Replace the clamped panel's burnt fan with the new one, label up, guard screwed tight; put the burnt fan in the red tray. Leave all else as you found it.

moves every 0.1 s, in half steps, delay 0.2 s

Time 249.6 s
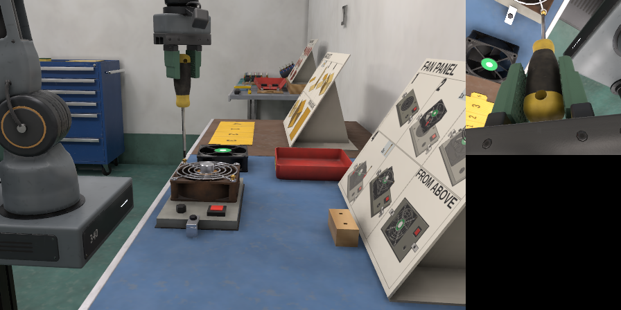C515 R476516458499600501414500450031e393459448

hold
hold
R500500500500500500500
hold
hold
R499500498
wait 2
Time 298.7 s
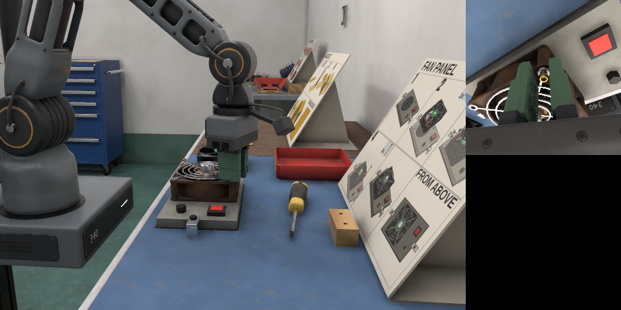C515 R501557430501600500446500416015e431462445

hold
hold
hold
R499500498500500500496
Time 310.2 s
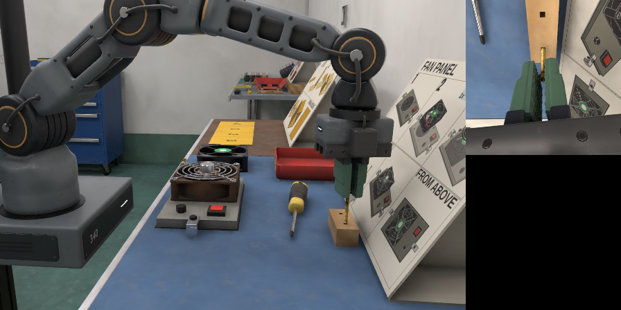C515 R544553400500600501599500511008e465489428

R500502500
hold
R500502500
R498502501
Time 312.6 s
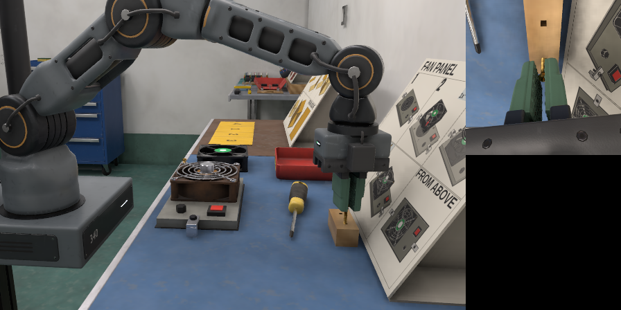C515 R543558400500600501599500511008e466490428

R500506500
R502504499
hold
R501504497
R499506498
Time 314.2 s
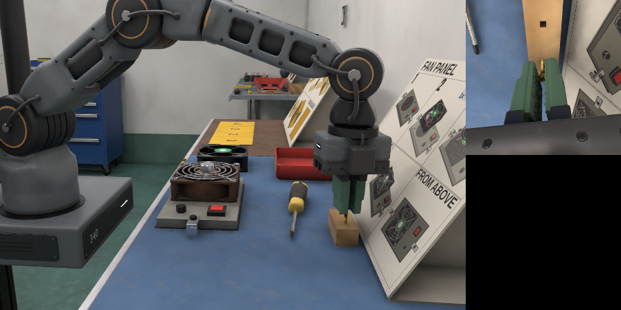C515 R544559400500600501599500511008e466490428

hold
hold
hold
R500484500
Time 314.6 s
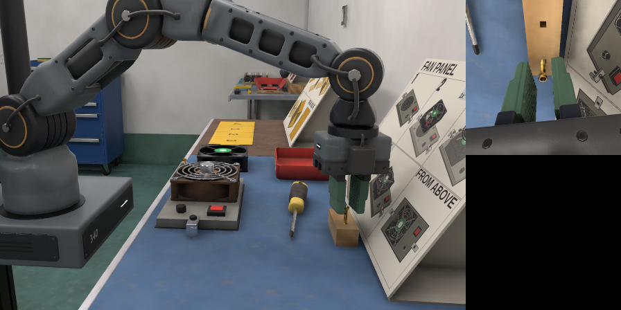C515 R544559400500600501599500511019e466490428

R497466503500502500500
R480458516500508500500
R465462531500514500500
R454468541499518498500
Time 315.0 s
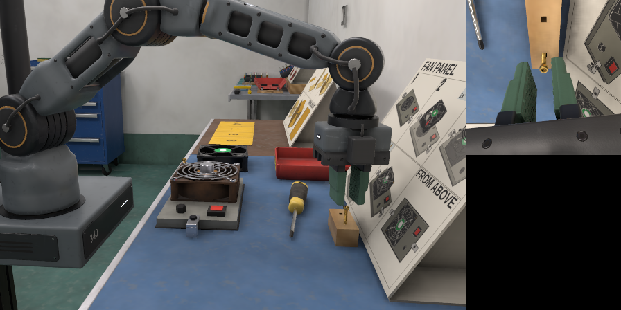C515 R543555401500600501600500510019e465489428

R447474546500522500500
R442484550500526500500
R443494552500532500500
R443498552501534502500
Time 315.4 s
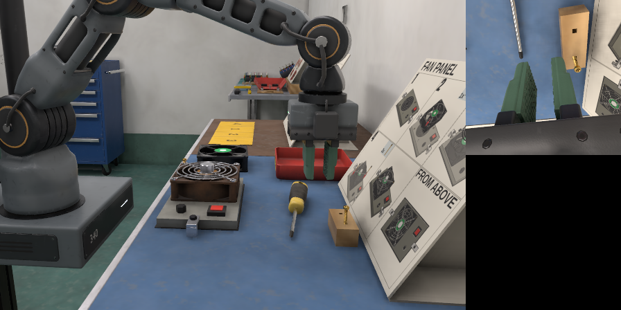C515 R533548410501600501600499495019e456477434

R441496548501534502500
R440496549501534502500
R440498551500534500500
R443500552500534500500
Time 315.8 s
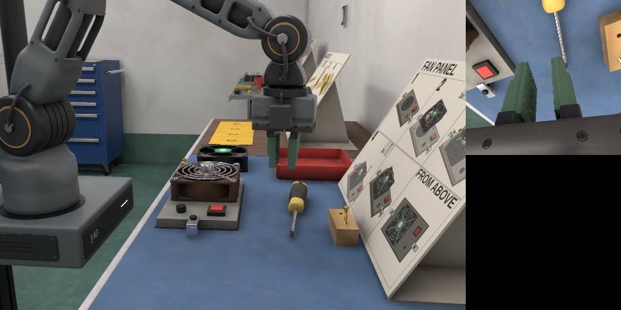C515 R520548421501600500595499470019e445468440

R443500552503534501500
R443502552503534501500
R442504550501534502500
R443502552500534500500
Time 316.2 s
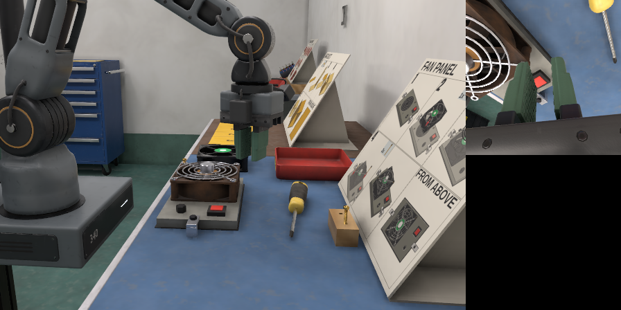C515 R508548432501600501585500447019e433463445

R445500551500534500500
R446500549501534502500
R444500549501534502500
R444502549500532500500
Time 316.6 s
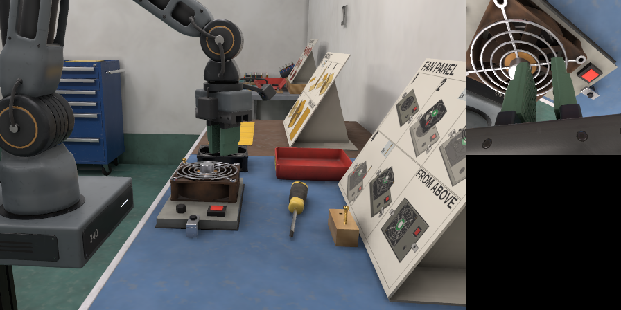C515 R495548443501600500568499427019e421459448

R441506548502530499500
R444514543503524501500
R449518539501518502500
R466524528501512502500
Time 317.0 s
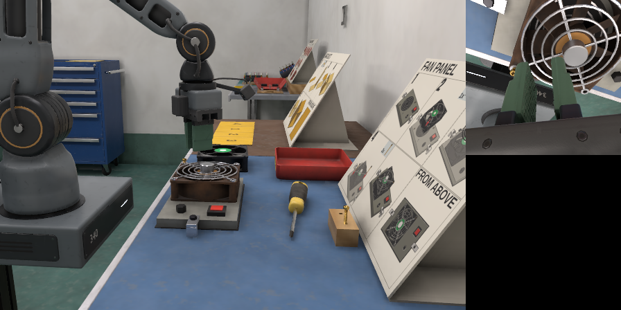C515 R483549453502600500550499413019e410458450

R483526517
R495518508
R499506503
R499500498500500500500
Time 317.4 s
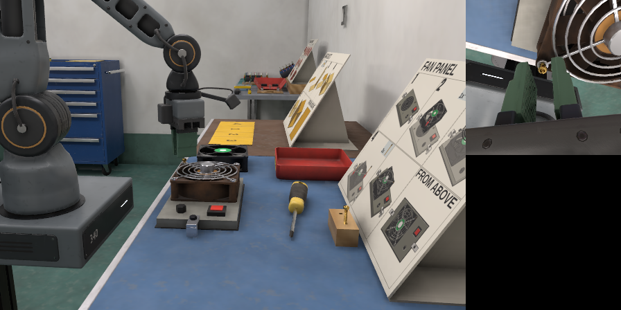C515 R477554458501600500543500410019e406458450

R499500498
R500500500
R500502500
R502502499
R502504499
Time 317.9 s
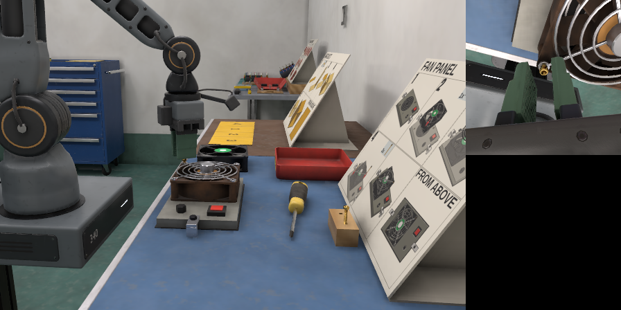C515 R476555458501600500543500410019e406458450

R500506500
R500508500
R502508499
R502506499
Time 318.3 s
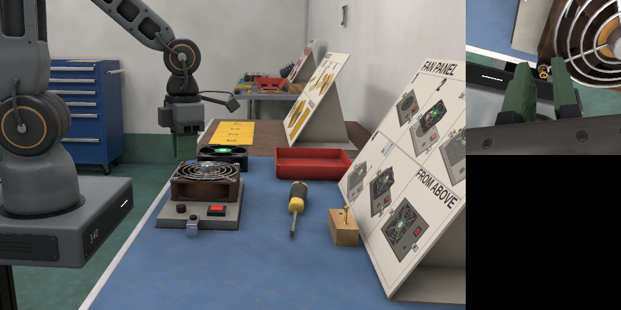C515 R477556458501600500543500410019e407458450

R497506499
hold
R500504500
hold
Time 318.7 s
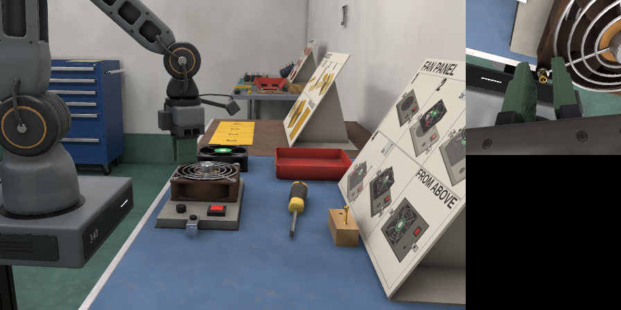C515 R477557458501600500543500410019e408458450

R500500500
hold
hold
hold
hold
hold
R500500500500500500497
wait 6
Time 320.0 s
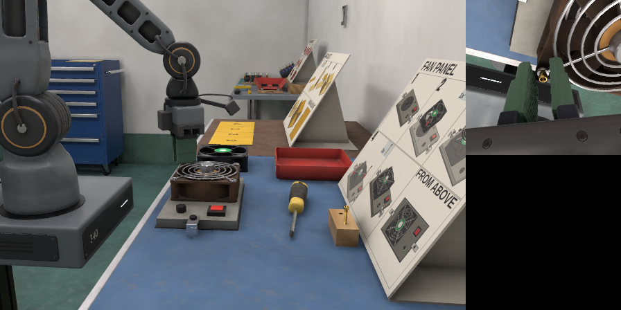C515 R477557458501600500543500410016e408458450

R500500500500500500496
hold
R500500500500500500497
hold
R500500500500500500497
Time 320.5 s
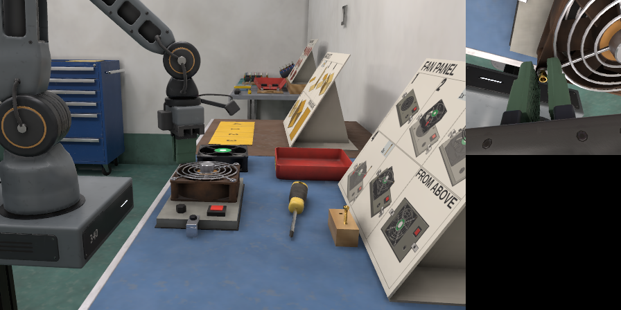C515 R477557458501600500543500410009e408458450

hold
hold
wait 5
R500500500500490500500
R500500500500474500500
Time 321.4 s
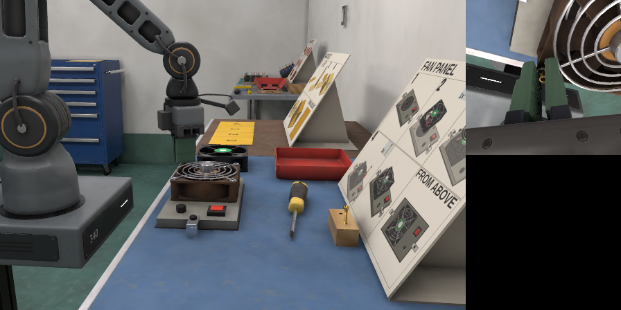C515 R476557458501600500543500410008e408458450

R500500500500464500500
R500500500500460500500
R500500500500458500500
R500500500500458500500
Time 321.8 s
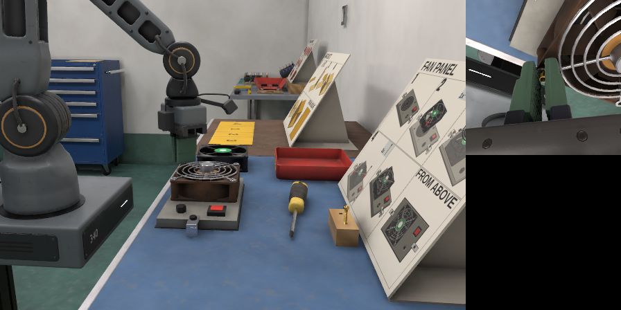C515 R477557458501600500560500420008e408458450

R500500500500458500500
R500500500500458500500
R500500500500460500500
R500500500500460500500
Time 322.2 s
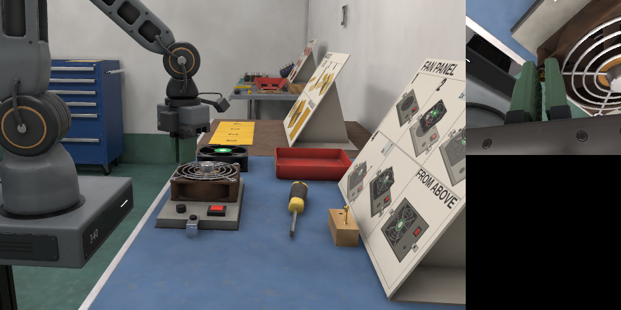C515 R476557458501600500582500443008e408458450

R500500500500460500500
R500500500500460500500
R500500500500458500500
R500500500500462500500
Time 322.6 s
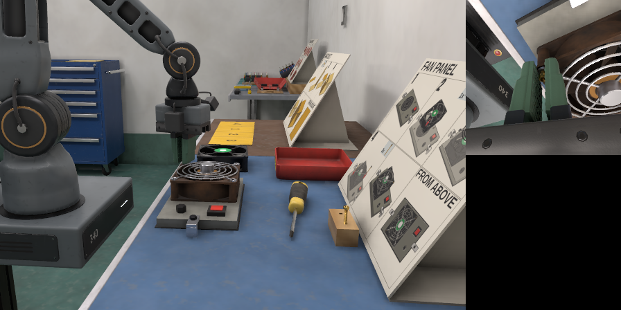C515 R476557459501600501596500470008e408458450

R500500500500476500500
hold
hold
R500500500500494500500
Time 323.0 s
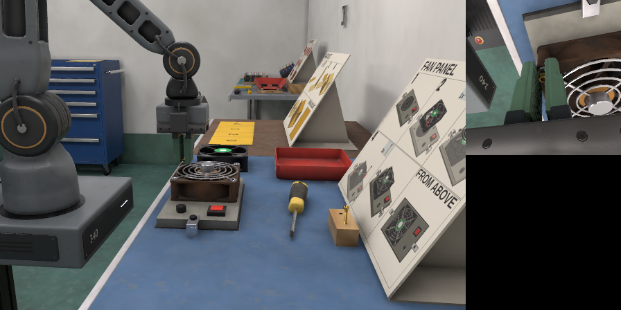C515 R476557459500600501600500493008e408458450

R500500500500456500500
R500500500500414500500
R500500500500394500500
R500500500500390500500
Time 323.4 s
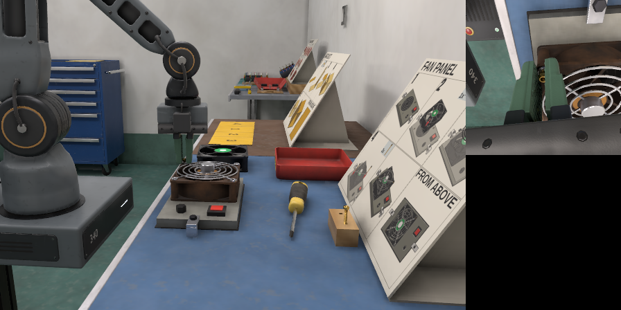C515 R476557459500600501599500515008e408458450

R500500500500392500500
R500500500500398500500
R500500500500436500500
R500500500500476500500
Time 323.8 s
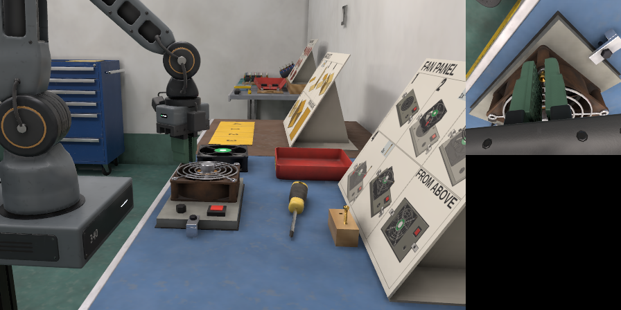C515 R476557459500600501558500581008e408458450

hold
hold
R500498500500500500500
R500496500
hold
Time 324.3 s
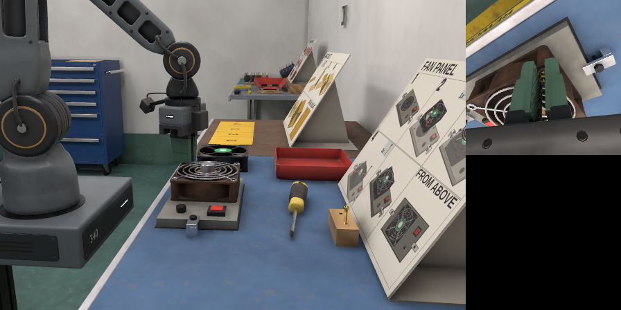C515 R476557459499600500541500591008e408458450

hold
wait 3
R499498498
hold
hold
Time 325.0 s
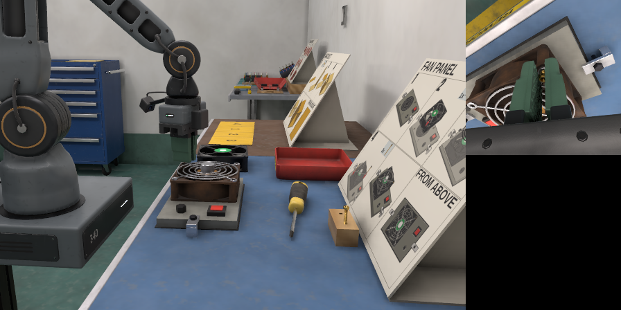C515 R476557459499600500541500591008e408458450

hold
R501498502
hold
hold
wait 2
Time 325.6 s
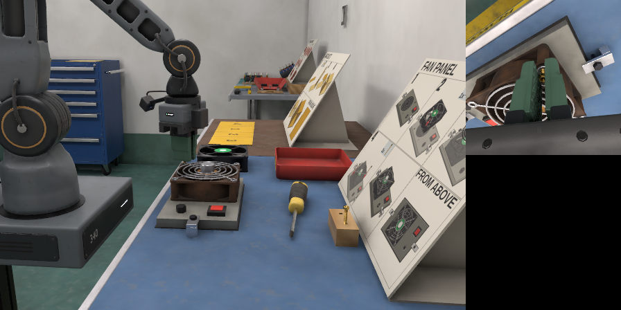C515 R476556459499600500541500591008e407458450

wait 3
R500498500
R500494500
R502490499
R502490499
R500488500
R500488500
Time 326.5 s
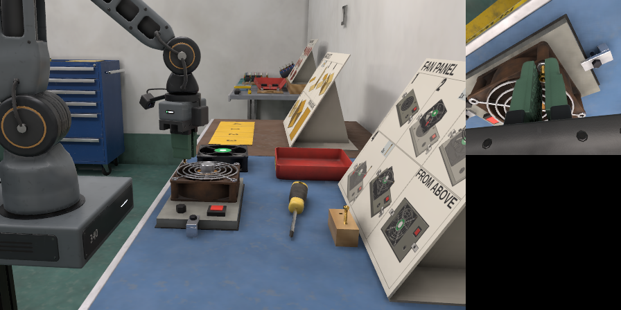C515 R476555459500600500541500591008e407458450

R500488500
R502488499
R500488500
R500490500
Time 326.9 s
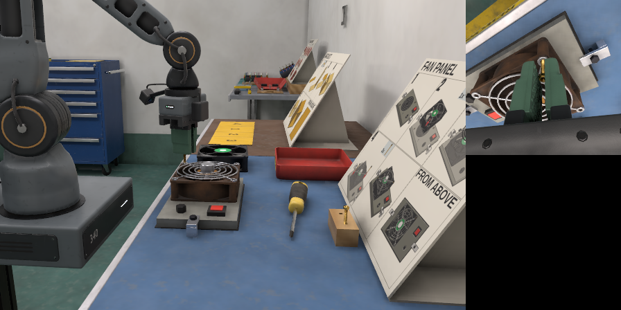C515 R476552459500600500541500591008e405458450

R500490500
R500488500
R500488500
R501488502
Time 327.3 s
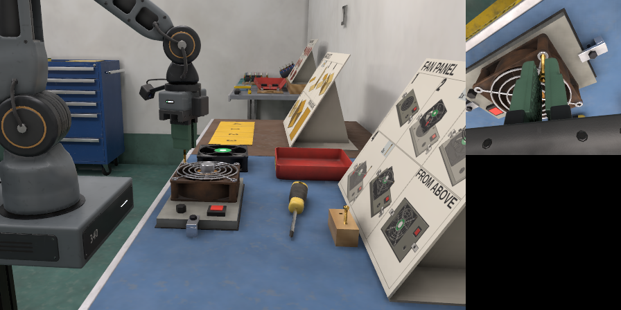C515 R476550459500600500541500591008e404458449

R501488502
R498488501
R497488499
R499488498
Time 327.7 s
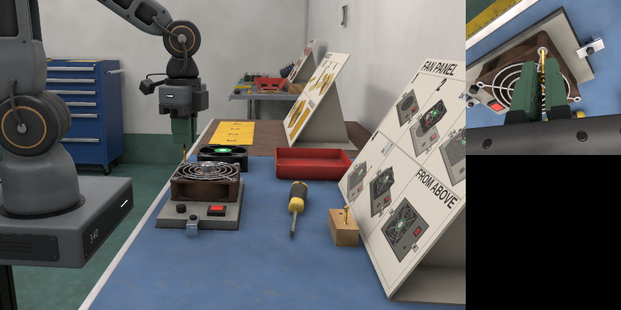C515 R476547459500600500541500591008e402458449

R499488498
R499488498
R499490498
R500494500
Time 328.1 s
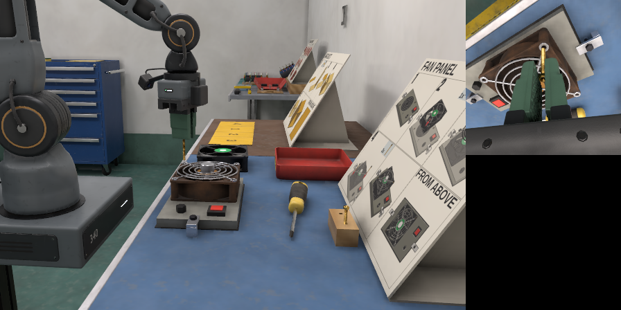C515 R476545459500600500541500591008e400458449

hold
hold
R502498499
R513494495500504500500
R525488488500510500500
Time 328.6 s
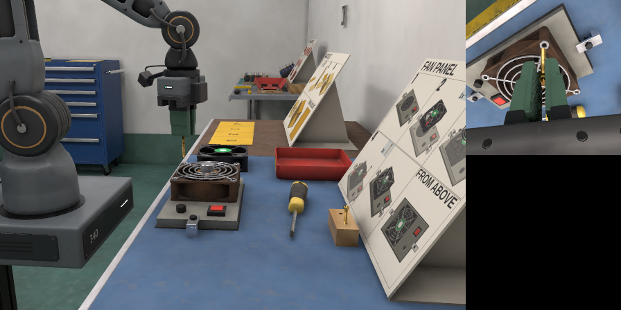C515 R476544459500600500541500591008e400458449

R539486479500518500500
R551484470500524500500
R554490462500526500500
R551498459500526500500
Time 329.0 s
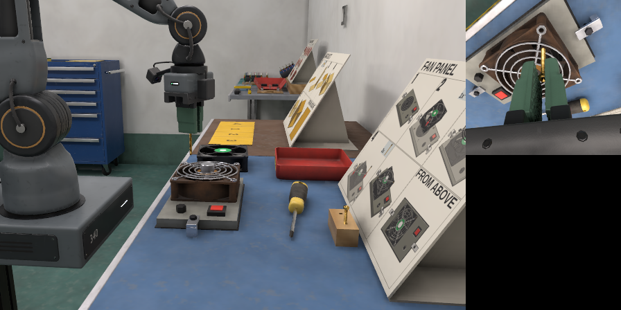C515 R481541456500600500547500588008e403458450

R551500459500526500500
R553500458500528500500
R553500458497528499500
R550500457497526499500
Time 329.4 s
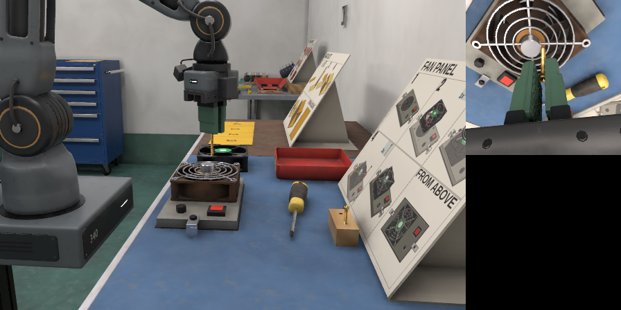C515 R492540448499600501564500577008e414458450

R549500455500526500500
R551502455500528500500
R550506457499526498500
R553510458499524498500
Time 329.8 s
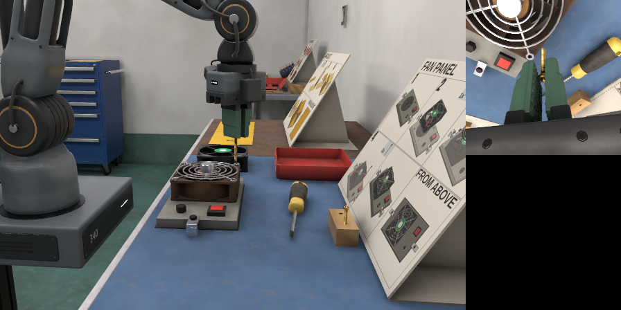C515 R503540438499600501578500563008e425460447

R553512460500524500500
R555512464500524500500
R555512464499524498500
R557512463499524498500
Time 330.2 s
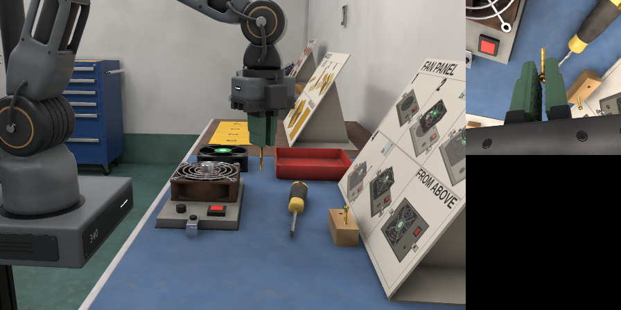C515 R515542429499600501589500547008e436464444

R554514462500524500500
R552514463500524500500
R555512464499524498500
R557512463499522498500
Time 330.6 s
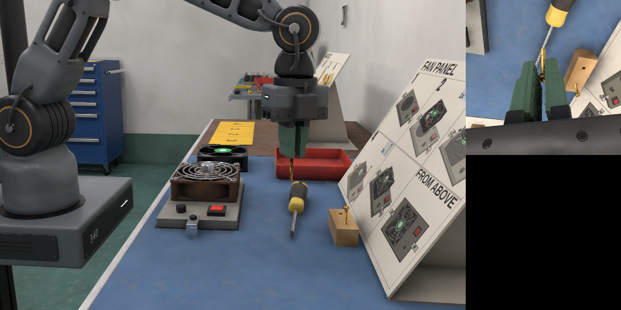C515 R527545421499600501595500530008e448470440

R555516464500518500500
R547522467500514500500
R534526478
R521524488
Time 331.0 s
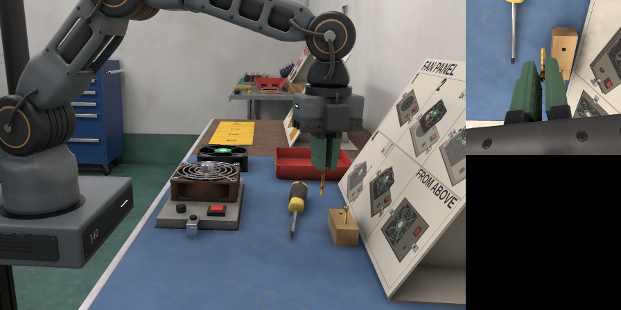C515 R538548413500600501599500514008e459480435

R510514494
hold
R500500500
hold
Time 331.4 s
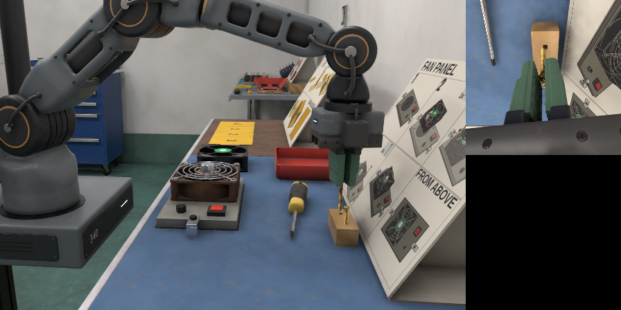C515 R544552410500600501599500511008e464486433

R500500500500502500500
R500500500
R501502502
R501504502
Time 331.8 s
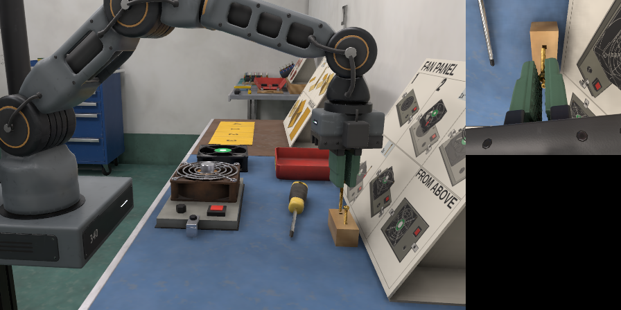C515 R544552410500600501599500510008e464486433

R503504501
R503504501
hold
hold
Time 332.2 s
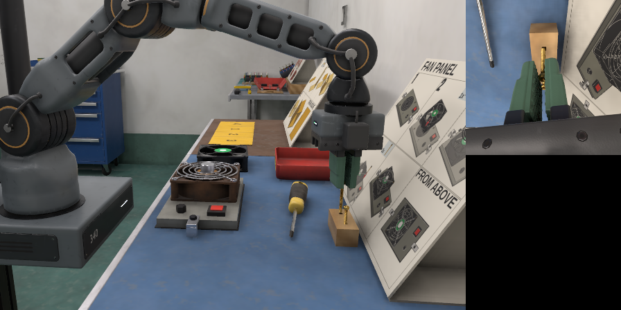C515 R544553410500600501599500510008e464486433

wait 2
R500504500
hold
R497504499
hold
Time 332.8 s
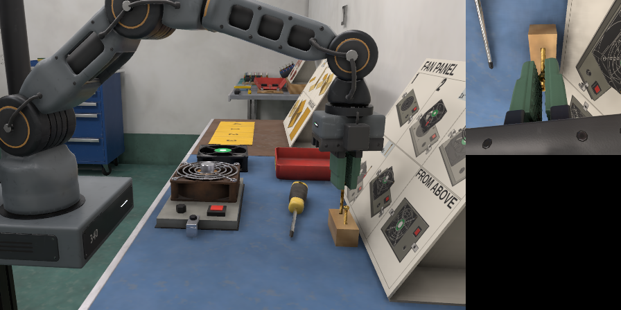C515 R544554410500600501599500510008e465486433

R500500500
R501500502
R501502502
R500502500
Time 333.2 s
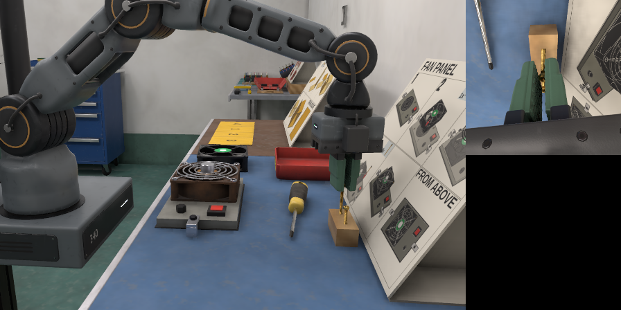C515 R544554410500600501599500510008e464486433

R500504500
R500506500
R500506500
R500506500
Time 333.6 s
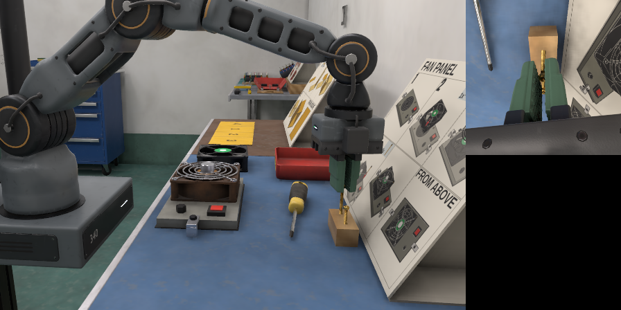C515 R544555410500600501599500510008e465486433

R499506498
R499506498
R499506498
R498506501
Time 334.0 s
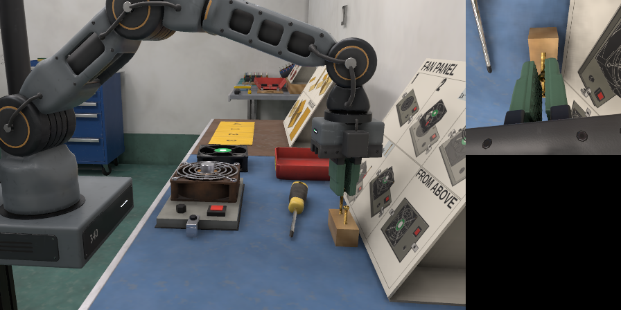C515 R544556410500600501599500510008e465487433

R498508501
R501506502
hold
R500502500
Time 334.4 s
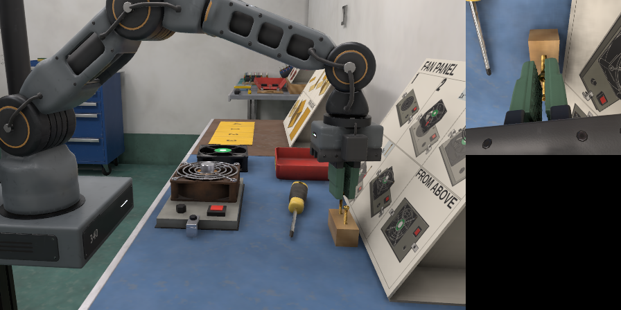C515 R544558410500600501599500510008e465487433

R500504500
R500504500
R498504501
hold
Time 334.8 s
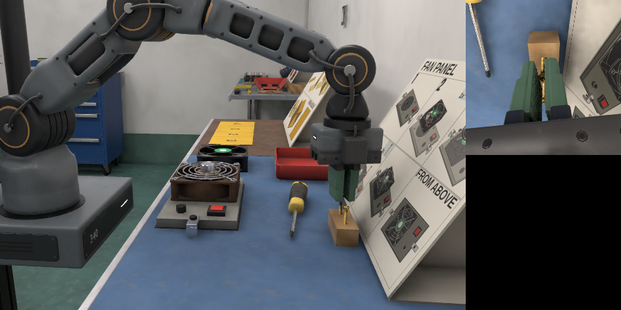C515 R544558410500600501599500510008e465487433

R500502500
R500504500
R500504500
R500504500
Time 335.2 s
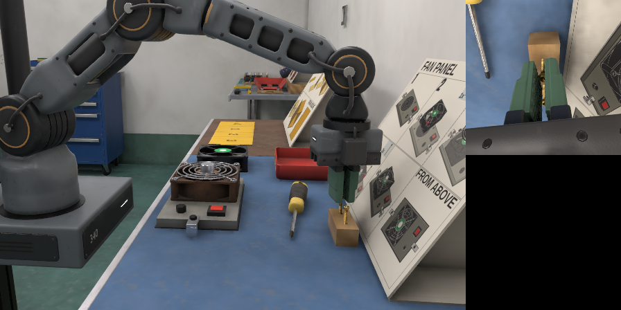C515 R544559410500600501599500510008e465487433

R500504500
hold
R500504500
R500500500
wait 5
R500500500500500500511
hold
hold
hold
hold
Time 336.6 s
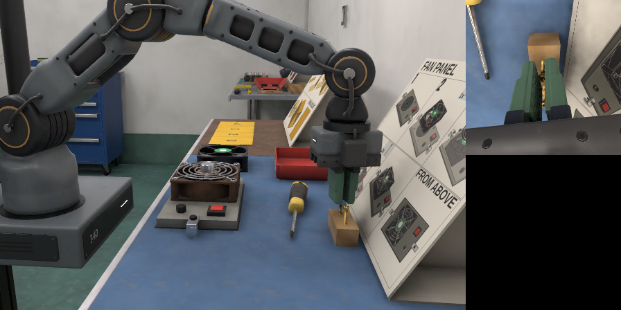C515 R544559410500600501599500510008e465487433

hold
hold
hold
hold
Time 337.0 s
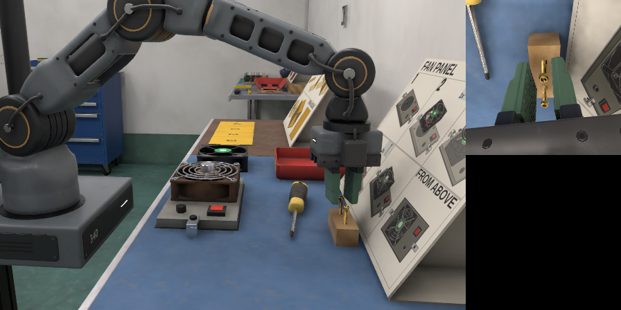C515 R544559410500600501599500510019e465487433

R498484501
R494468502500500500521
R479458512
R463458525498504501500
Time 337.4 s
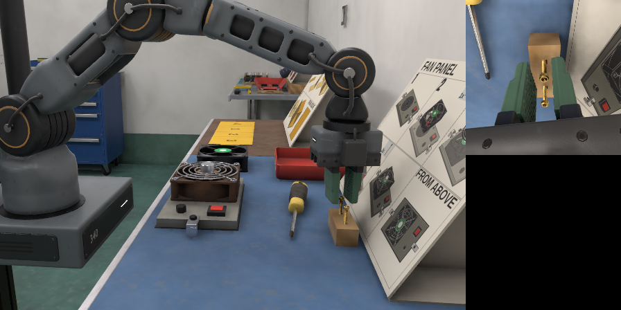C515 R544558410500600501599500510019e465487433

R449462535498506501500
R442472539500506500500
R438486539500506500500
R434496540500506500500
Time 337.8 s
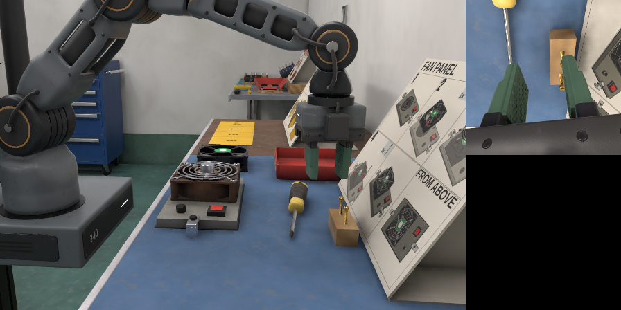C515 R537550415500600500600500508040e457478436

R432500541501506502500
R434500540501506502500
R432500541501506502500
R433498543500506500500
